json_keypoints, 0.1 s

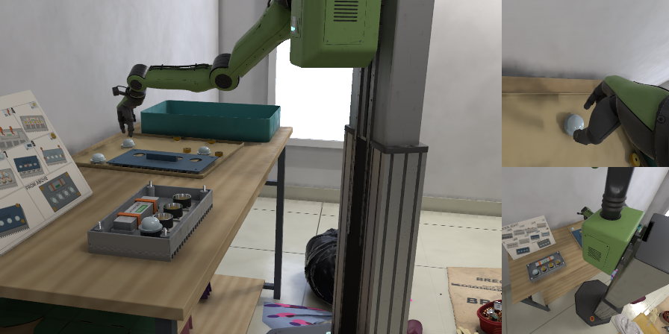R 549 -579 61, -1 -2 -100, 39 -92 1, 29, tips 15 16 124, 15 77 125, 6 43 74, -10 40 66. Base. Camera 488 1226 461, -19 -94 -28, -98 20 2
{"arm": {"points": [550.3, -576.2, 181.0, 539.1, -556.3, 60.7, 557.9, -601.3, 61.4], "thumb": [15.0, 16.3, 124.3], "index": [15.3, 76.7, 125.5], "middle": [6.0, 43.5, 73.8], "ring": [-9.8, 40.2, 65.8]}, "base": [0.0, 0.0, 0.000]}

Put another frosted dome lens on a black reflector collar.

{"arm": {"points": [546.0, -582.1, 177.8, 536.1, -561.6, 57.4, 554.2, -607.0, 58.2], "thumb": [15.1, 15.9, 124.4], "index": [15.3, 76.8, 125.5], "middle": [5.8, 43.5, 73.9], "ring": [-9.8, 40.2, 65.9]}}
